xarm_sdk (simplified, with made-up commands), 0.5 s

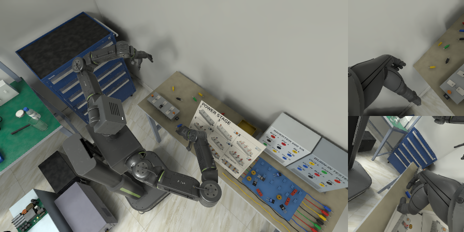R 368 -121 97, 6 11 -99, -23 97 9, 14, tips 14 20 90, 14 58 91, 6 36 62, -8 33 56, -18 33 50. L 448 330 313, 0 0 -100, -100 0 0, 81, tips 13 10 103, 18 -89 104, 3 -90 105, -11 -90 102, -24 -88 86. Base. Camera 105 -485 1211, 25 40 -88, 78 -62 -7
right.set_servo_cartesian([368.5, -121.4, 97.0, 174.9, 4.5, -166.9])
right.set_gripper_position(152)
right.move_thumb(14.4, 20.3, 90.5)
right.move_index(14.1, 58.4, 91.4)
right.move_middle(5.7, 36.2, 61.9)
right.move_ring(-8.1, 33.4, 55.7)
right.move_little(-17.8, 32.8, 50.1)
left.set_servo_cartesian([448.0, 330.1, 312.6, 179.9, -0.1, -90.0])
left.set_gripper_position(850)
left.move_thumb(12.6, 10.4, 103.3)
left.move_index(17.7, -89.1, 104.2)
left.move_middle(3.4, -89.5, 105.2)
left.move_ring(-10.5, -90.1, 102.1)
left.move_little(-23.7, -87.9, 85.7)
base.move(0.0, 0.0, 0.0)

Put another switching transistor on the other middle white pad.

right.set_servo_cartesian([368.8, -121.2, 96.9, 174.9, 4.5, -166.9])
right.move_index(14.0, 58.4, 91.3)
right.move_middle(5.7, 36.2, 62.0)
right.move_ring(-8.1, 33.3, 55.7)
right.move_little(-17.3, 32.4, 50.1)
left.set_servo_cartesian([448.0, 330.4, 312.5, 179.9, -0.1, -90.0])
base.move(12.9, -161.1, 2.5)
